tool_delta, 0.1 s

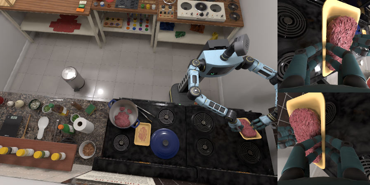R 814 1275 175, 60 72 -34, -80 50 -33, 2, tips 19 -10 129, 19 8 130, -19 8 130, -19 -10 130. L 951 1274 185, -55 72 -42, -83 -51 22, 2, tips 19 10 130, 19 -8 130, -19 -8 130, -19 10 130. Base. Camera 1490, -1 93 37, 100 1 0

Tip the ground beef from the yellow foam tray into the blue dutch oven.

R500500500500500500498t500518491i500472482m500472482r500529482 L500499499500500500498t500481490i500528482m500528482r500470482 B499495496
